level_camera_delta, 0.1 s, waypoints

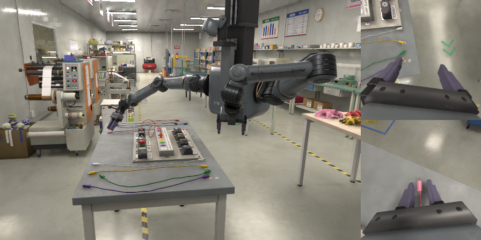R -513 549 1930, -44 79 -42, -69 0 72, 32. L 227 340 1161, 9 87 49, 98 0 -18, 94. Base. Camera 1408, 0 24 97, 100 -1 0

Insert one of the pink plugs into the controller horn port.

R500499500501500500500 L500500500500500500500 B500500500
